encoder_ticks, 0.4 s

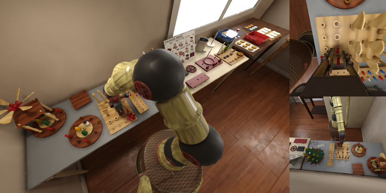R joints -27 -1 37 106 -1 38 -72, 432 204 841, 0 -1 -100, 99 17 0, 28. Torso joints 112. Base. Camera 39 167 1590, 50 -21 -84, -38 -92 0
1739,2037,2473,3253,2039,2477,1231,28,112,0,0,2048

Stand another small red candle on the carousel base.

1736,2056,2491,3251,2030,2440,1241,28,112,0,0,2048
